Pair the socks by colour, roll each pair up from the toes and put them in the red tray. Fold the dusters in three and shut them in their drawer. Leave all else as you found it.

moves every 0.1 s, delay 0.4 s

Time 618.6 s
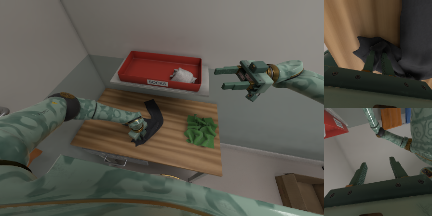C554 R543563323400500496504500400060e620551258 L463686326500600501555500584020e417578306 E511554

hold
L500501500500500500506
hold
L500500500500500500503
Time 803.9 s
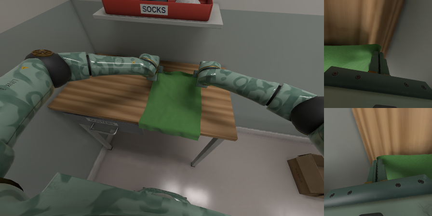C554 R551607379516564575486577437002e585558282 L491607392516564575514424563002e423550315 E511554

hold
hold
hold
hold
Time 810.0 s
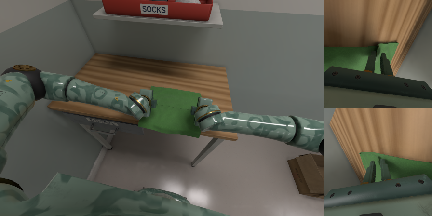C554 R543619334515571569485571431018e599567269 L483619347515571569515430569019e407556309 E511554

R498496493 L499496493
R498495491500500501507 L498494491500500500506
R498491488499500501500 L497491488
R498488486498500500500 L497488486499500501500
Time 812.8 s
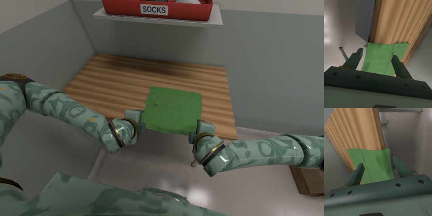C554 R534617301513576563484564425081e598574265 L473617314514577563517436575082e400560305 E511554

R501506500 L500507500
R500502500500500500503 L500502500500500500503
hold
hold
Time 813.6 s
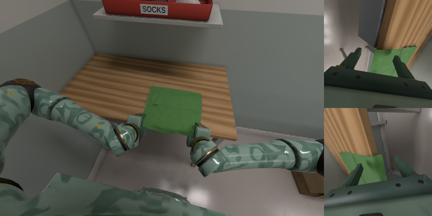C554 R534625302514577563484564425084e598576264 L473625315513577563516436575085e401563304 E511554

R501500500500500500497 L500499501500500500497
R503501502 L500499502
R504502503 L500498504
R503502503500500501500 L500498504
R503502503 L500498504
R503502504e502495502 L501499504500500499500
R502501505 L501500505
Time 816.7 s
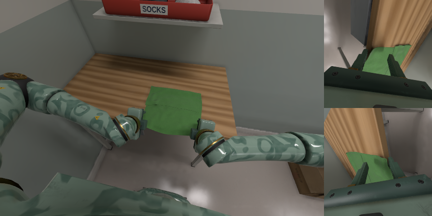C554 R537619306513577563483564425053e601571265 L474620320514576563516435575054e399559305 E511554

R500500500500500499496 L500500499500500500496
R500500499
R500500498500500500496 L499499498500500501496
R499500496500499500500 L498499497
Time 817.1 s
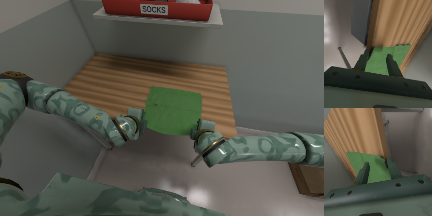C554 R537619306513577563483564425045e601571265 L474619320514576563516436575046e400558305 E511554

R499502495500499499496e499500502 L499500495500500500496
R499503495e498501501 L499502494
R499504495500500500496e498503499 L499504494500500500496
R498504494e499504498 L499504494
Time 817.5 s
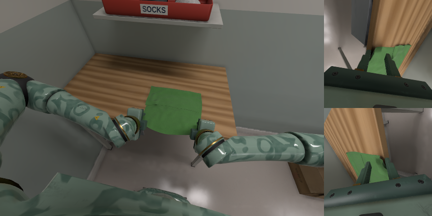C554 R537619306513577563483564425037e600572265 L474619319514577563516436575038e400558305 E511554

R499503494500500500496e499504498 L499504495500499500496
R499503496e499503499 L499503496
R499503496500500500496e499502499 L499502497500500500496
R499502497 L500502497
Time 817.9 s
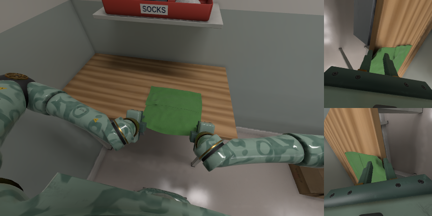C554 R536621304514577563485564425029e600573265 L473621317514577563516436575030e400560305 E511554

R500500498500500500496 L500501498500500500496
R500500499
R500500499500500500496 L500500499500500500496
hold
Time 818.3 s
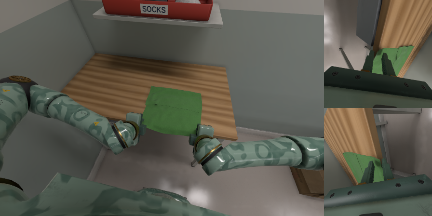C554 R536622302514577563485564425021e599574264 L473622316513577563516436575022e400561304 E511554

R500500499500500500496 L499500499500500500496
hold
R500500500500501500497 L500499500500500500497
hold
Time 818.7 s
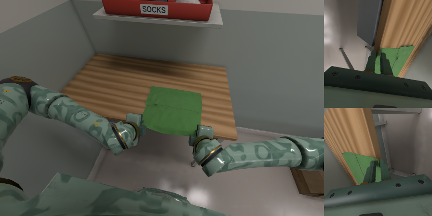C554 R536623302514577563485564425013e599574264 L473622315513577563516436575014e400561304 E511554

R500499500500500500497 L500500500500500500497
hold
hold
R500497500500500500505 L500498499499500500505
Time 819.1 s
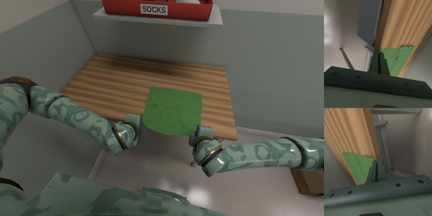C554 R536623302514577563484564425002e599574264 L473622315513577563516436575003e400561304 E511554

R500494501 L500495500
R500491502499500501500 L501491502498500501500
R501489503 L501488503498500501500
R501486504498500500500 L501486505498501501500
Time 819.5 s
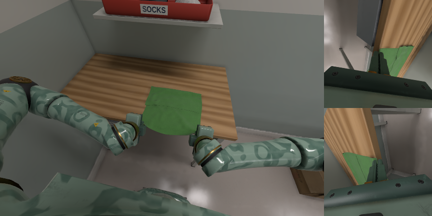C554 R536623302514577563484564425002e599574264 L473622315513576563516435575002e400561304 E511554

R501484506497500500500 L501485506497500500500
R501482508496500501500 L502482508496500500500
R503481510496500501500 L502481510495500501500
R503480511495500501500 L503481513495500502500
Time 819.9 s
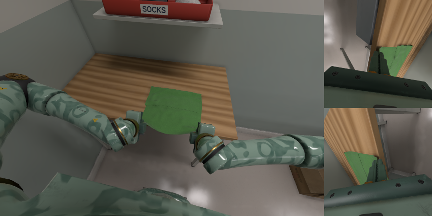C554 R536619303513578562484563424002e600571265 L473618316513578561517438576002e400558305 E511554

R503480514495500501500 L503481515495500502500
R503482515494500501500 L504482516495500501500
R504483516494500501500 L504483517494500501500
R504483518494500501500 L504484518494500501500e502481504
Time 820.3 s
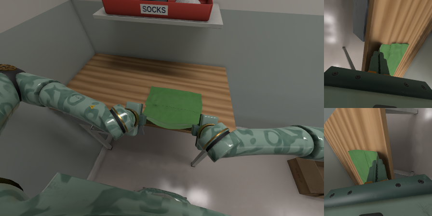C554 R537611306512581557483558421002e602565268 L474611320512582556517443580002e399550307 E511554

R504484519494500501500 L504484519494500501500
R503486520494500501500 L504486520494500501500
R504488521494500501500 L505489521493500501500
R504493521493500501500 L505493521493500501500
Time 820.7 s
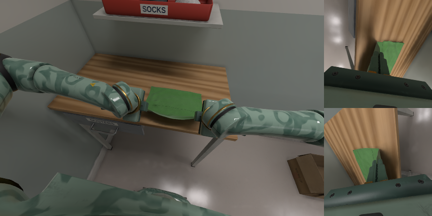C554 R539603313510586550482551416002e603558271 L476603327510586549518450584002e400543309 E511554

R505497521493500501500 L505498521493500501500
R505500522492500502500 L504500522493500502500
R504501522492500502500 L504501523492500502500
R504501522491500502500 L505501523491500502500
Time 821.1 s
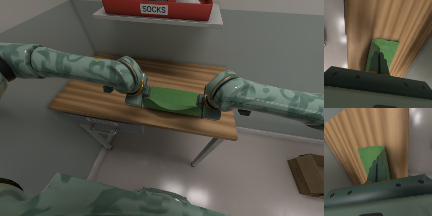C554 R540598322509590542481543412002e601553273 L478598336509591541519459589002e402538310 E511554

R504501523491500501500 L505502522491500501500
R505502522492500501500 L504502522492500501500
R504503521492500501500 L504504521492500502500
R504506520492501502500 L505507520492500502500
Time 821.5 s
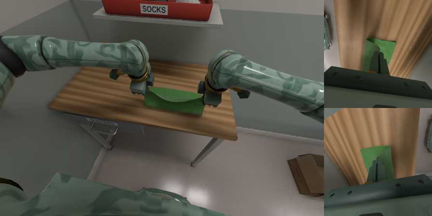C554 R542598331506595530480531407002e598552276 L480598345506595529520470593002e408538313 E511554

R504511520492501501500 L504511519492500502500
R504515519492500501500 L504514519492500502500
R504516518492500501500 L504516518493500502500
R504516515493500501500 L503517516493500502500
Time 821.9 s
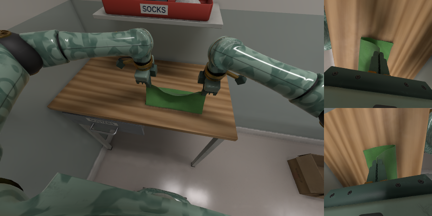C554 R544599340504598517480518404002e591552281 L482600355504599516521483596002e416539315 E511554

R503515513494500501500 L503516514494500501500
R502514512494500501500 L502514511494500501500
R502514510495500501500 L502513510495500501500
R502513508496500500500 L502512508496500501500
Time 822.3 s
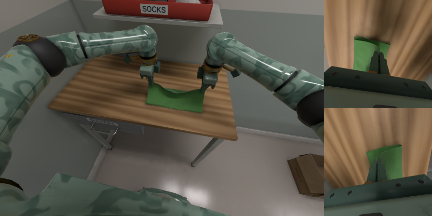C554 R546606348501600504479505402002e581553285 L484606362501600504522496598002e428543317 E511554

R502511506497500500500 L502511506497500501500
R501508504497500500500 L501508504498500501500
R500505502 L500506502498500501500
R500502501 L500503501
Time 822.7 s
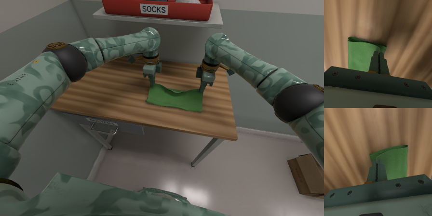C554 R547612353498600496479495402002e570554288 L485613367499600495522505597002e439548317 E511554

R501501500500500500500
hold
hold
R499503498 L499501500501499500500
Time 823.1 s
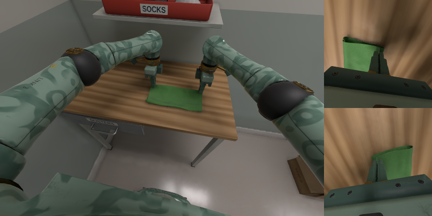C554 R547615355498600492479492403002e564553289 L485616369498600491522509597002e445549316 E511554

R500507497501500499500 L499504499502499500500
R500509497502500499500 L500506498503499500500
R500508498503500499514 L500507498503500499514
R500504500 L500505500502500499500
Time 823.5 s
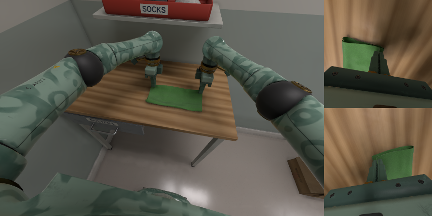C554 R548616355498600492479492403002e564554289 L485616369498600491521509597002e445550316 E511554

R501501502502500500510 L500502502502500499504
R500500503503500500500 L501500504503500500500
R500500503505500499500 L501499504505500499500
R500499503505500499500 L501498503505500499500
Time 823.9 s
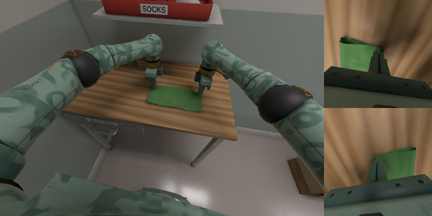C554 R548619354500600495479495402016e567556288 L485619369499600495521505598016e442551316 E511554

R500497503505500499504 L500497503505500499504
R501494503508500499500 L500494503507500499500
R501490502511500498504 L501490502510500498504
R501485501512500498500 L500485500513500497500e472488501
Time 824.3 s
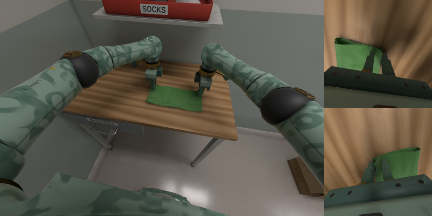C554 R548620356501600500479500402020e569557287 L486619371500600500521500598020e440551316 E511554

R499482499513500498504 L500482498514500497504
R498480493513500498500 L498480492513500497500
R497480485512500498504 L497479485511500497504
R496481477509500499500 L496481478508500498500
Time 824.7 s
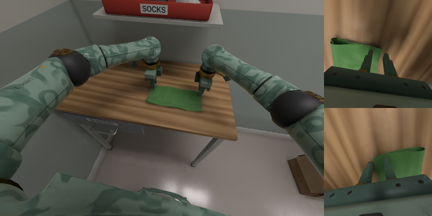C554 R548617357503599513479513403028e578557285 L486617372502599512520488597028e431548316 E511554

R495484474505500499500 L495483475505500499500
R497490482 L497490482502500500500
R498496493500500500500 L498497493
L500501499
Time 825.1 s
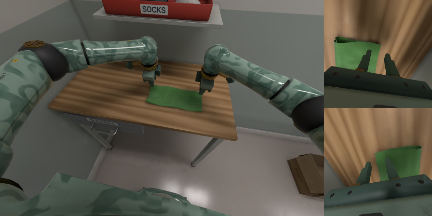C554 R547609353507595530480531407036e589557280 L485608368506595530519469593036e419543315 E511554

hold
R500500500 L500499499500501500500 E502499
L500499499 E516489
E542470
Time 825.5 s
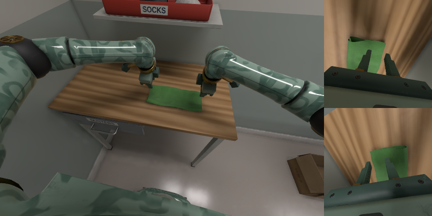C554 R546605347508594534480534408036e592556278 L484605362507594534519466592036e415541315 E511554

E576445
R500499499 E608422
E632405
E646395
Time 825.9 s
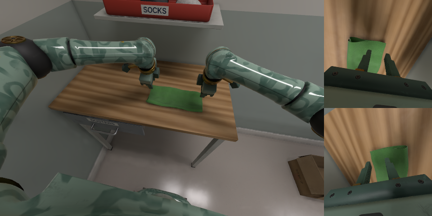C553 R550606346509594533477534409036e594556275 L488606362508594533523466591036e418542317 E513553

E647394
E636402
E613418
E580442
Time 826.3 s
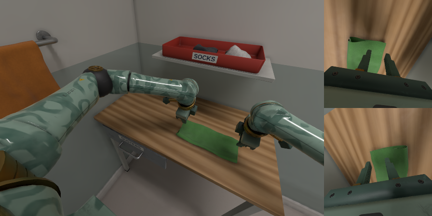C534 R595613307522594526440534428036e604564224 L546613348521594527560466573036e463549338 E539535

hold
hold
hold
hold
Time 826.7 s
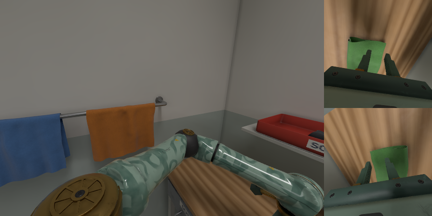C511 R623624241532594511411534470036e588575166 L604624302532594511589466530036e528560336 E571511

hold
hold
hold
E496504
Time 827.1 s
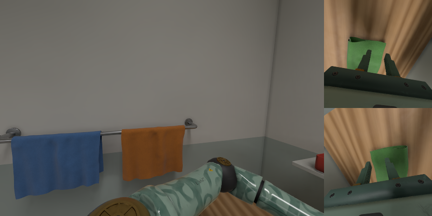C507 R624626228533594507408534480036e581577157 L612626290533594508592466521036e540562333 E577507

E476522
E445551
E410584
E382609
E367623
E368622
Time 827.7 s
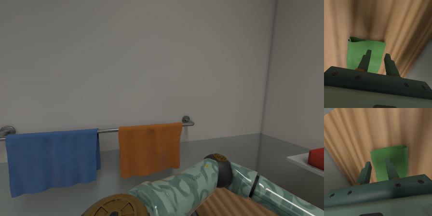C511 R624624238533594510410534472036e586575163 L606624299532594510590466528036e531560335 E573511

E385606
E415578
hold
hold
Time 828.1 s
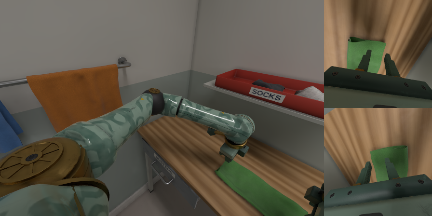C539 R600612300524594524435534432036e604562217 L555612345523594525565466568036e471548340 E543539

hold
hold
hold
hold
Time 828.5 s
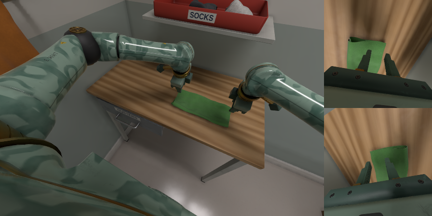C554 R575605330516594530457534416036e602556252 L518605361515594530543466584036e440541332 E526554

hold
L497499495501499500500
L493499491503499500500
L488500486504499501500
L484500483505499501503
L480501478507498501500
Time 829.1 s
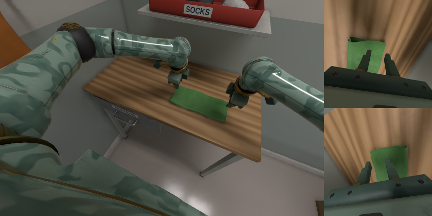C554 R574605331516594530458534416036e602556253 L517605361515594531542466584036e439541332 E526554

L477503475508497502500
L474504473508497502500
L472506473509498502500
L471507474509498502500
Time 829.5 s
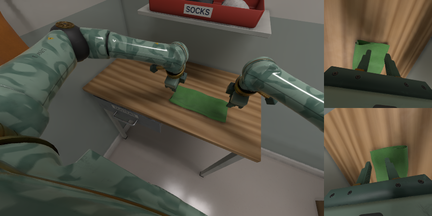C554 R574605331515594530458534416036e602556253 L512605355514592537541461582039e433541332 E526554

L471508476509497502500e491502498
L470509477510496502500
L470510478511496501500
L469512479511496500500
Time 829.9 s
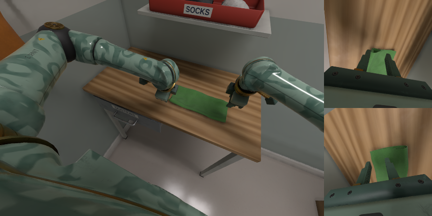C554 R574605331515594530458534416036e602556253 L501608344510586549539451578039e426542331 E526554

L468514481512496500503
L466517482512496499500
L467518483512496499500
L467520485512495499500
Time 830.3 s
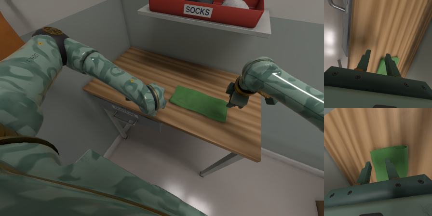C554 R574605331515594530458534416036e602556253 L488612334507578562535440572039e422546330 E526554

L468521487512495499500e480537481
L468521490512496499500e473537475
L468521493512497498500e472530474
Re501496501 L469522496511498497500e474520477
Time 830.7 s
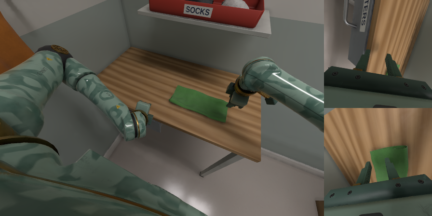C554 R574605331515594530458534416036e602556253 L474619327504566575530428562042e417558325 E526554

L471523498510499496500e477513479
L472523500509500496500e479509481
L474522501508501496500e482508482
L477520502507501497500e486507485
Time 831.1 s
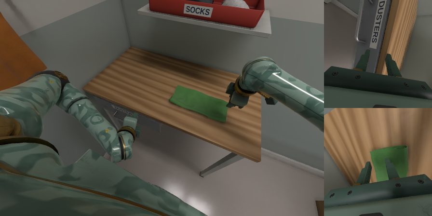C554 R574605331516594530458534416036e602555253 L461628324502552585525417550042e406570315 E526554

L481516503506500497500
L486512503504500498500
L490509502502500498500
L495505501501500499500
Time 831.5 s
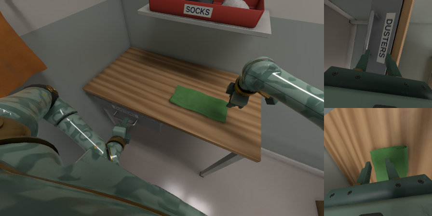C554 R574605331516594530458534416036e602555253 L449638324504540591520410539042e399574308 E526554

hold
hold
hold
hold
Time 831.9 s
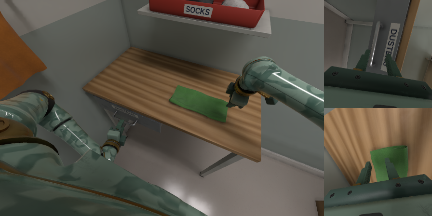C554 R574605331516594530458534416036e602555253 L444643326506535593517407534042e398575306 E526554

L500503505
L501507510500499500497
L501510515
L501511517500500500496
L501510518500500500500
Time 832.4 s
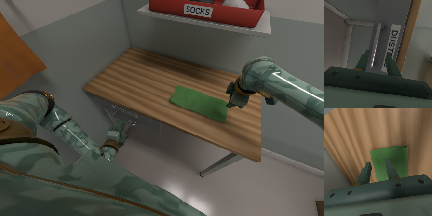C554 R574605331516594530458534416036e602555253 L444643326506535594517407534042e398575307 E526554

L501508519500500500497e503500503
L500506517
L499504514
L500502508
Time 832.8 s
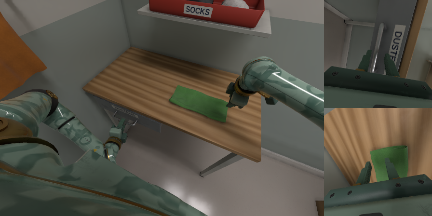C554 R574605331516594530458534416036e602555253 L444647332505534594517407533035e401575308 E526554

hold
hold
L500500500500500500480
hold
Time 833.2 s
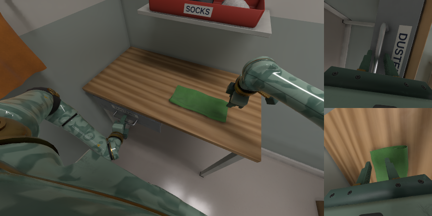C554 R574605331516594530458534416036e602555253 L444649339505534594517407533032e402575309 E526554

hold
hold
L501497501500500500487
hold
